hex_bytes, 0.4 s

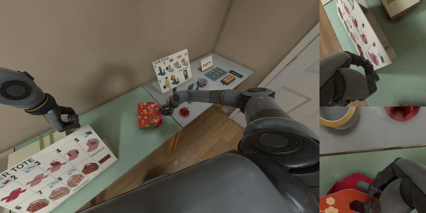R 7 658 470, -87 48 11, 48 88 -6, 4, tips 17 38 122, 25 59 125, 6 59 124, -14 43 56. L -313 371 237, 45 72 53, 48 -69 53, 0, tips 36 -77 94, 30 -110 121, 6 -40 65, -13 -37 60. Base. Head -19 52. Camera 751, 0 79 61, 100 0 0

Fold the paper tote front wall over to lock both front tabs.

800800800800800800D307FD78A8118038468008008398007FE7DD865800800800800800800FFA800800800800800800800800800800800800800800800800800
